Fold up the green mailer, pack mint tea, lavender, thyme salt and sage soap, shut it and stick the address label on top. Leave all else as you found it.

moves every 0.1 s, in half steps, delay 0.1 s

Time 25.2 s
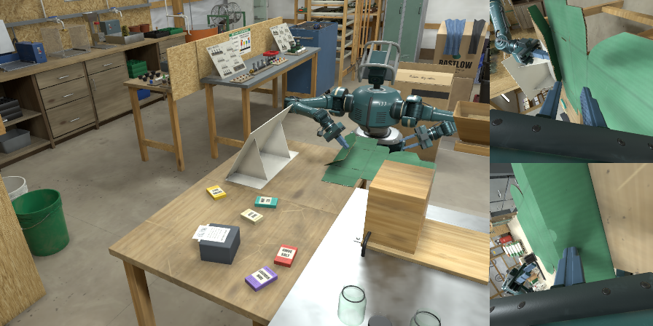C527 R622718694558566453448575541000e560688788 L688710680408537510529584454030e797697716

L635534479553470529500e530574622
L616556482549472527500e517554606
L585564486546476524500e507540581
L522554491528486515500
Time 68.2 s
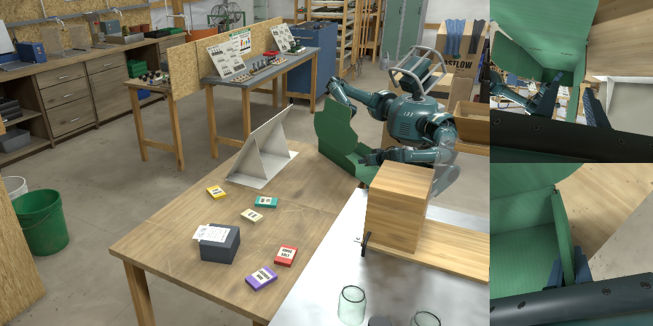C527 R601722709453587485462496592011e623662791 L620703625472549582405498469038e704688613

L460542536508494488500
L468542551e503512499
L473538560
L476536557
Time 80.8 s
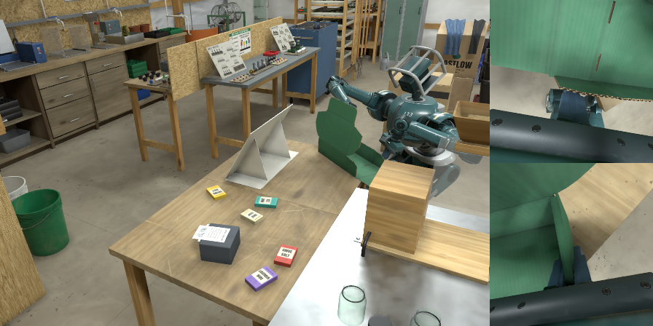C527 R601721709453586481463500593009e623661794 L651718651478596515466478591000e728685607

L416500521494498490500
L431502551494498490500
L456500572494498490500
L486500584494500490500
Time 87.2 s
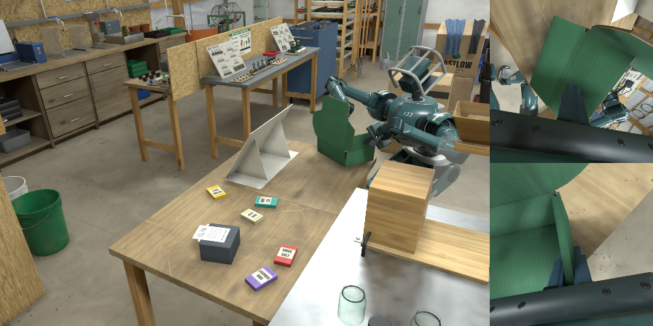C527 R601721710454586480463502593009e623662795 L629693656473565570455426551000e713686610

hold
L500502500498502504540
L500512496492516516540
L499520493484528528540e503504499
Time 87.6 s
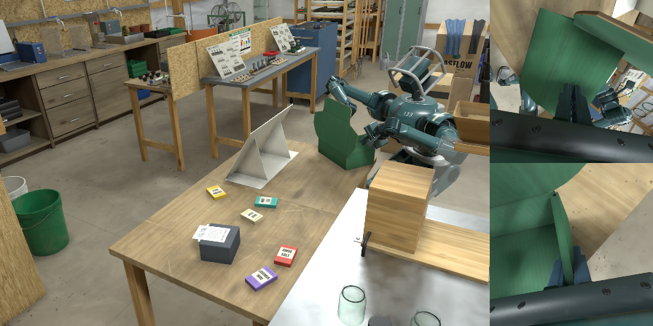C527 R601721710453586481463501593009e623661794 L629694656472565570458426552008e713687609

L496524498484522519540
L497520505484510506540
L495522511479502497500
L491522513475500497500
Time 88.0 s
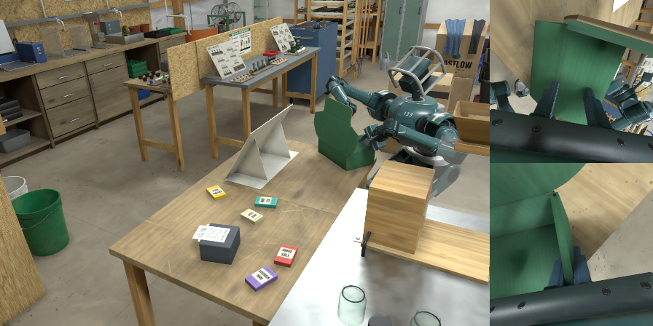C527 R601721710453586481463500593009e623661794 L628698656474570566474429565044e712687610

L487526518470500497500
L485526517469498500500
L484528514465496503500
L485528513464496505500
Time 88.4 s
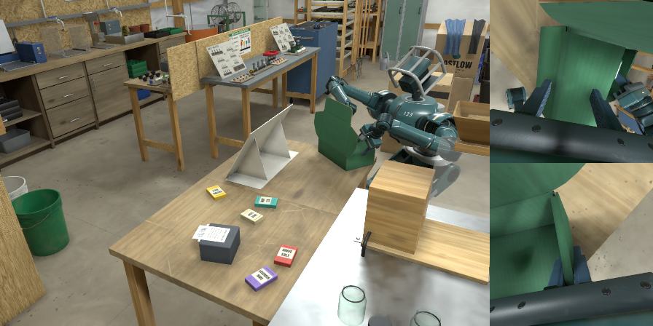C527 R601721710453586481463500593009e623661794 L626703659474583550473444578062e708684611

L486530511464496505500
L488532505466496506500
L487538505465494507500
L488536503464492509500
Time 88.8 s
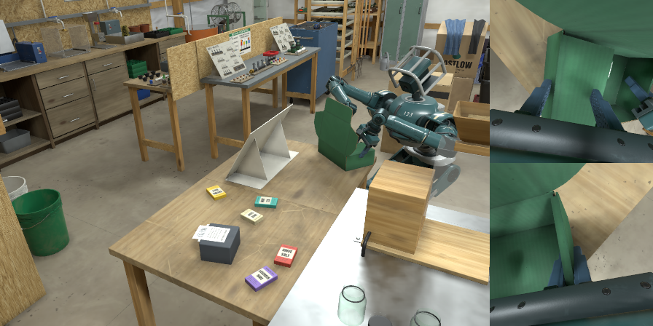C527 R601721710453586482464500593009e623661794 L624708660470592526473465590062e705680613

L490534502466492510500e492484507
L494532499468492511500
L495530496470490512500
L496526494470488512500
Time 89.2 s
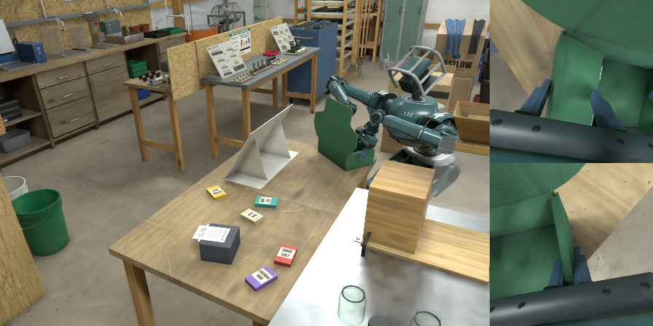C527 R601721710453586482464500593009e623661794 L622713660462592501469486594062e703677615

L499522493472490511500
L501516494478492509500
L501508494487494505500
L500504496
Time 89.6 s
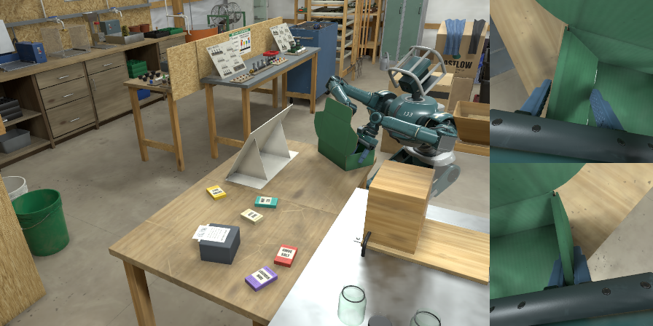C527 R601721710453586482464500593009e623661794 L622717659455588482464500593062e701676616

hold
L499502497500500500500
hold
L499502497500500500460
L503504495500500500460
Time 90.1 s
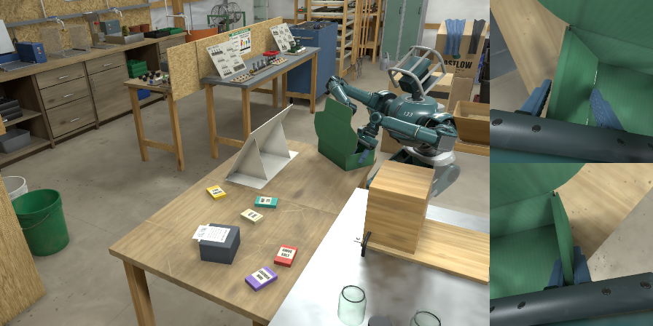C527 R601721710453586482464500593009e623661794 L622717659455587482463501593062e701675616

L506508487500500500460
L507510486500500500490
L508512488500500500490
L508510488500500500490
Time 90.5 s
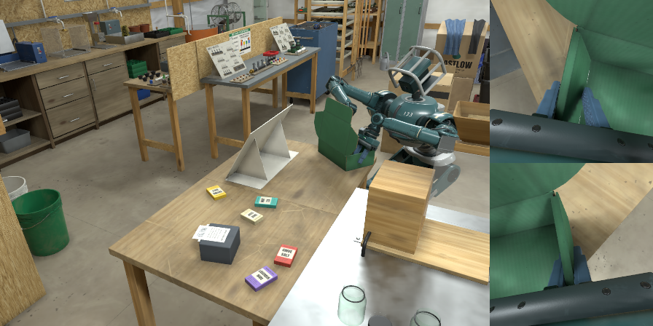C527 R601721710453586481463500593009e623661794 L623718657455587482463500593037e703676615

L507510486498500499462
L503506488
hold
L503508495497500496500
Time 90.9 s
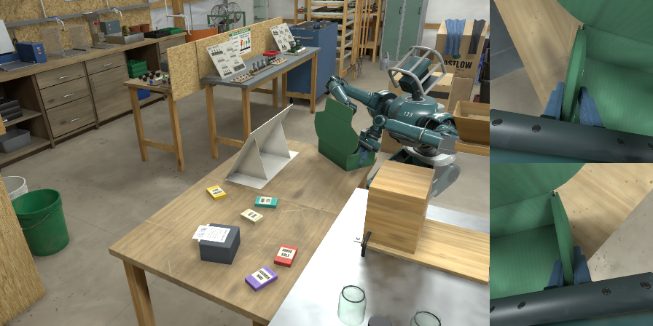C527 R601721709453586481463500593009e623661793 L625719655454587483463499593021e705677614

hold
hold
hold
R499512502503500499509 L499514502499498497497
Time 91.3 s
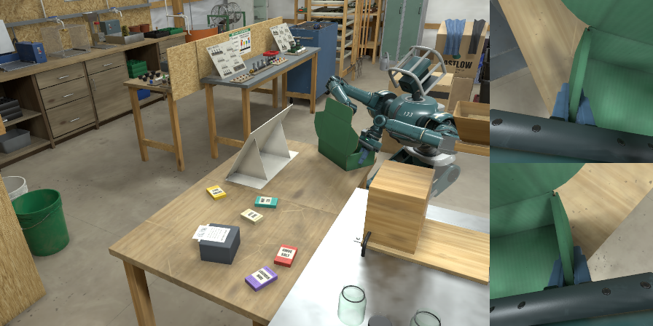C527 R601721710453586481463500593009e623661794 L625719654454587481463501593009e706677614

R498514504504502500500 L498520499497498496500
R497518505 L498526499497498496500
R497518505504504500500 L499530497495496496509
R496522507506504501500 L500536496495494496500
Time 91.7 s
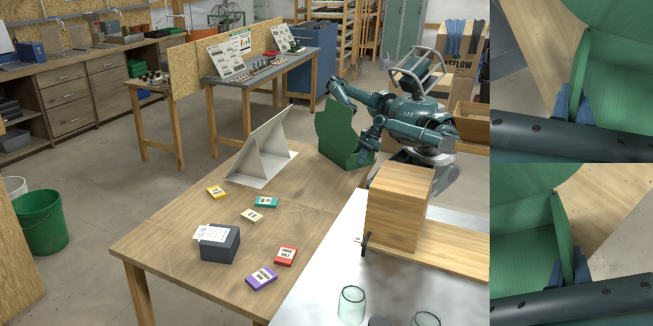C527 R601721710453586482463499593010e623661793 L625719654455587480463502593009e705677614

R496524509507504504500 L499530493494494495509
R495528511507506504509 L499528493494494495500
R495530511509506504500 L499530493493494496509
R495530511 L500530491
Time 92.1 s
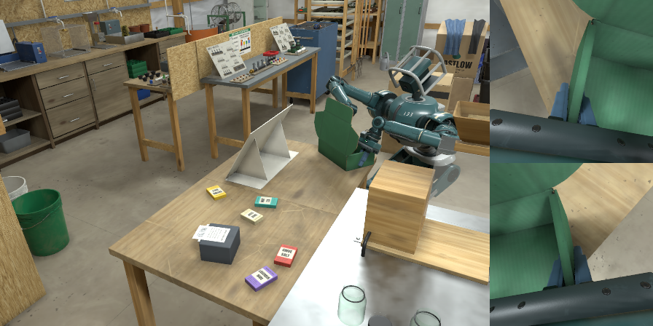C527 R601722710453586483464498593010e623661792 L625721654456587478462504592011e704678614

R495530511507506504509 L499528493
hold
hold
hold
hold
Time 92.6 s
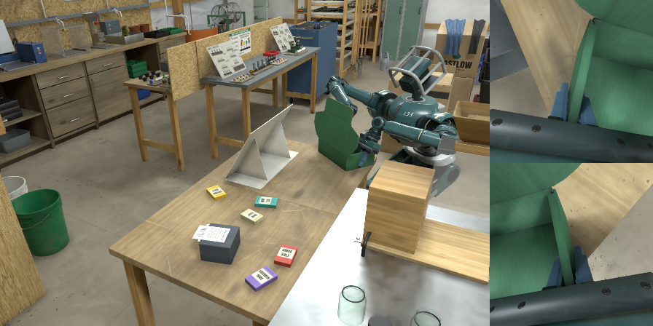C527 R601722710452587485464497593011e623661792 L625722654456587478461504592012e704678614

hold
hold
hold
hold
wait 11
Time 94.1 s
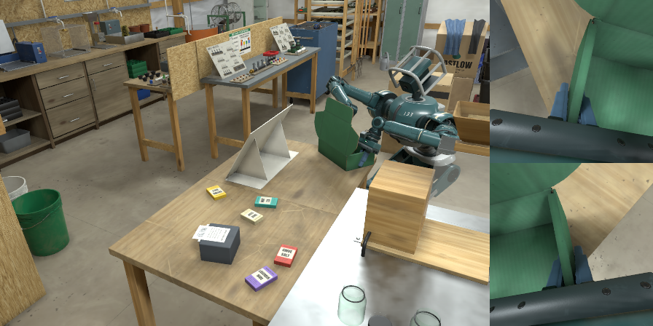C527 R601722710452587485464497593011e623661792 L625722654456587478461504592012e704678614

hold
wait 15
R496516505500502500490 L500514496500498500490
R495504502495498497500 L502504496505502503500
R495502502496498500500 L502500496505504504500
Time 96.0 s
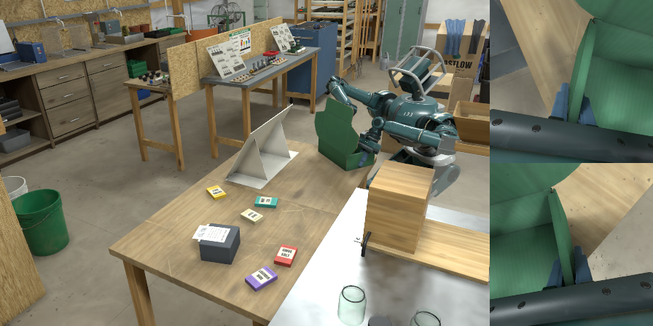C527 R601722710454587483464499593010e623661792 L625722654456588480462502592010e704678614

R494502504499500502495 L500500496499500502495
R494502504499500502495 L500500496499500502495
R496502505499500502495 L500502496499500502495
hold
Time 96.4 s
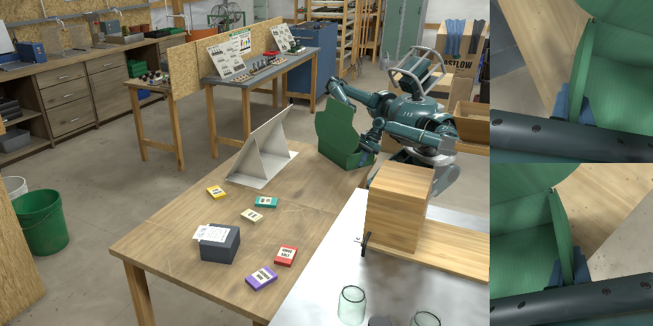C527 R601722710454587481463500593009e623662794 L625722654455587481462501593009e705679614

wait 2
R496500505 L503498495
R496490505e501484503 L503488495e505482498
R496474505e501468503 L500474496e505468498
R496458507e501456503 L502458496e504456497
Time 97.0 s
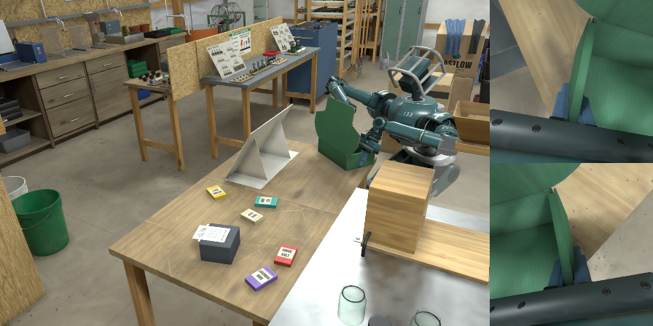C527 R601721709454587481463500593009e623661794 L625721654455587481462501593009e706677613

R497450505e500454504 L502450496e503454499
R497442505500502500500e502450505 L503442495e504450500
R497448505e502454505 L500448496e504454500
R496456505e500458504 L500454496e503458499
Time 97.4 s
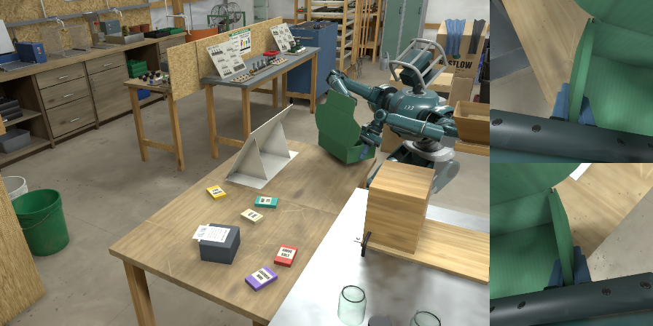C527 R601709710453586481463500593009e623648794 L625709654455587481463501593009e706665614

R496460505e498460504 L500460496e503458499
R496458505e500458504 L502456496e503456499
R497462505e500460504 L503460495e504460497
R497462505e500460504 L502460496e504462497
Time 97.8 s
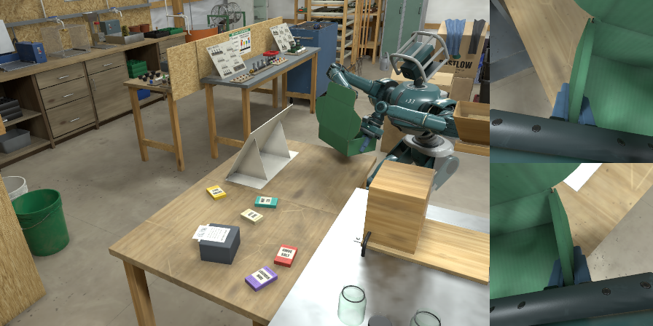C527 R601701710453586481463500593009e623642794 L625701654455587481463501593009e706658614

R496460505e500460504 L502460496e504460497
R496460505e500460504 L502460496e503460499
R497464505e498462504 L502462496e504462497
R497474505e496464503 L500472496e504466497
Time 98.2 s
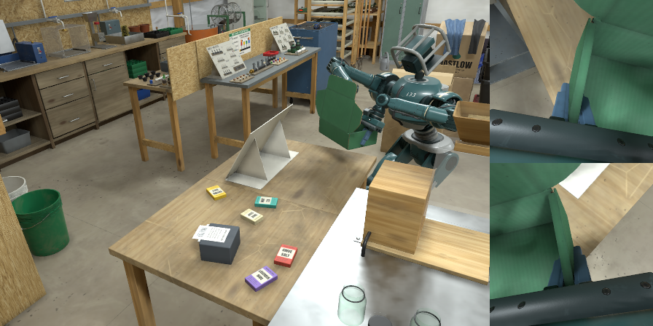C527 R601693710453586481463500593009e623633794 L625693654455587481463501593009e706650614

R496486505 L500486496
hold
L503500495
R497498505
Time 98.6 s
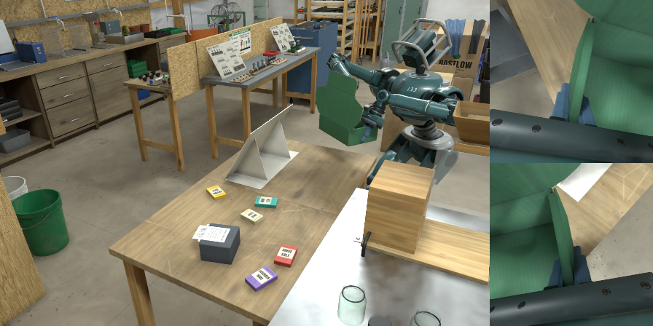C527 R601689710454587481463500593009e623629794 L625690654455587481463501593009e706645613

hold
hold
B500498496
B500495489
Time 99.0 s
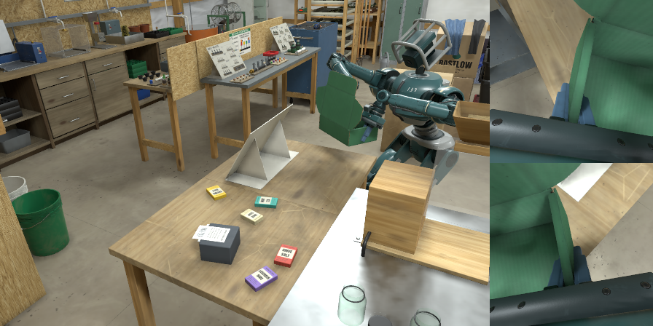C527 R601689710454587481463500593009e623629794 L625689654455587481463501593009e706645613

B500490480
B499485471
B499480463
B498476455
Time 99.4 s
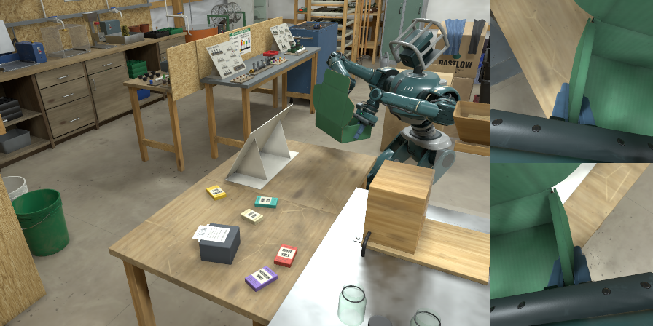C527 R598689722452587484469500595009e625629802 L618689665454587484469501595009e698645618

B498473447
B497470441
B497467436
B497464431
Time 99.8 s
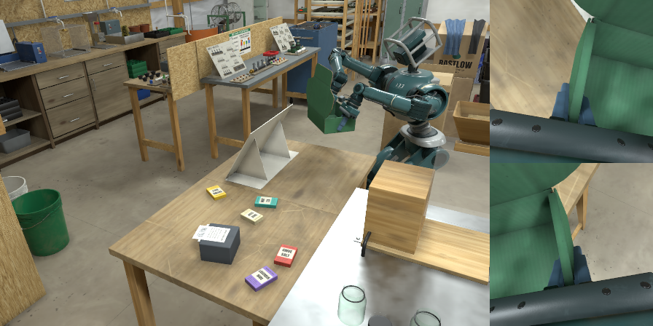C527 R593689754451587492484500599009e632629827 L605689694452587492484501599009e677645634

B497462428
B496461426
B496461425
B496461424
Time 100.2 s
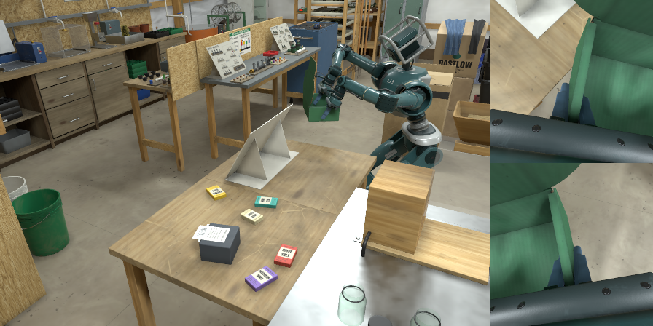C527 R595689797450587502505500600009e648629860 L594689736451587502505501600009e653645661

B496462426
B496463428
B497465432
B498468437
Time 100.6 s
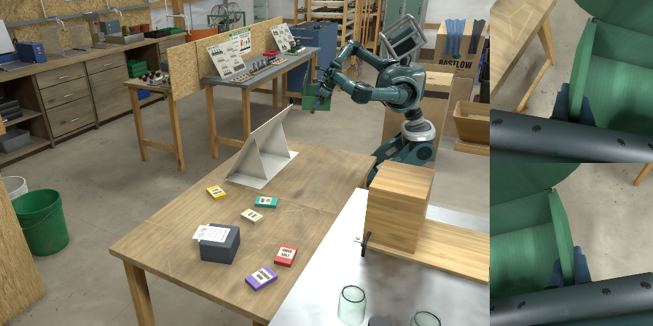C527 R606689838452587513526500597009e671629889 L592689779453587512526501596009e634645695

B498471443
B498474449
B498477456
B499481464
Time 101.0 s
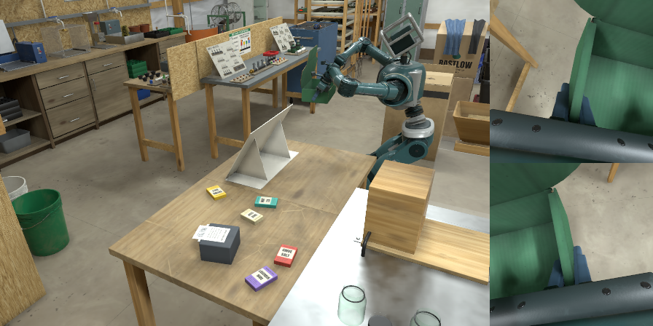C527 R622689871454587521543500590009e698629912 L597689815455587520543501590009e622645728

B499486472
B500490481
B500495491
B502499499
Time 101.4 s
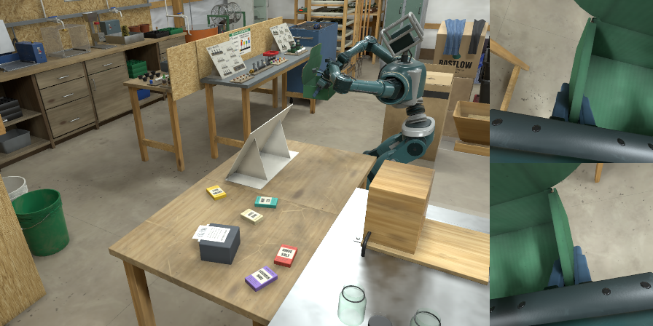C527 R628689881456586524548500588009e707629917 L601689827457587523548501588009e620645739

B506500503
B513500505
B519499508
B525499511
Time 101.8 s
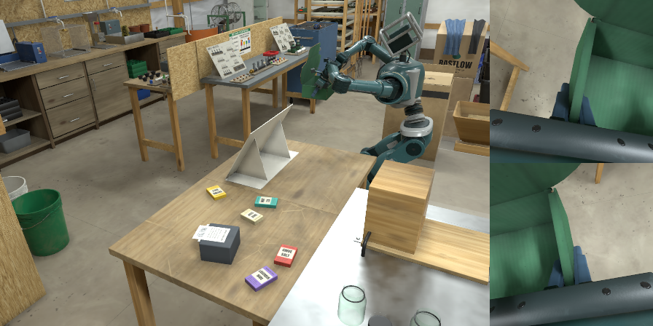C527 R625689881455586523547500588009e704629918 L598689827456587522547501588009e619645739

B531499513
B537500515
B543500517
B548500520
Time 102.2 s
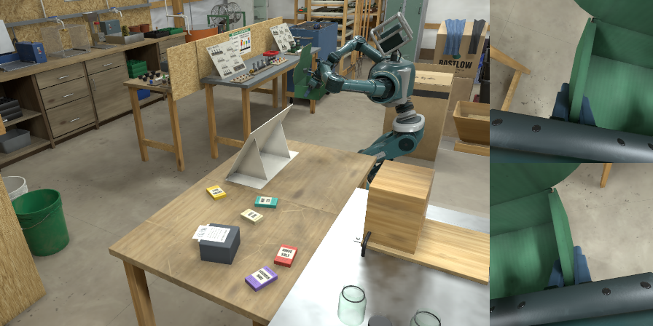C527 R610689884455586522544500590009e689629923 L585689828456587521544501590009e611645741

B552499522
B556499524
B560499525
B564500527
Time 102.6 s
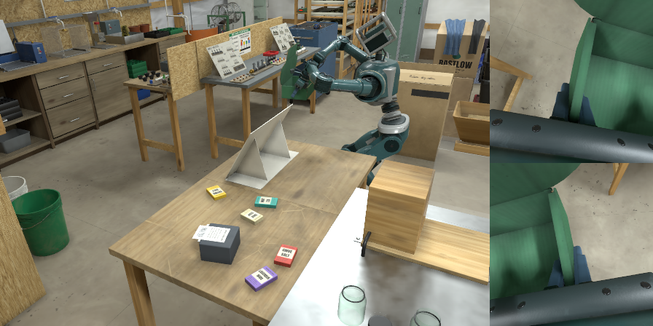C527 R586689886453586519538500593009e663629931 L564689830454587518538501593009e596645744

B568500528
B571500529
B573500530
B574500532
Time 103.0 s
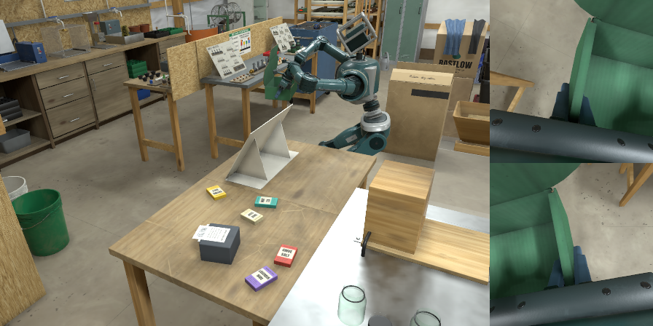C527 R554689888452586515530500595009e629629938 L538689829453587514530501595009e577645747

B576500532
B577500532
B577500532
B577500532
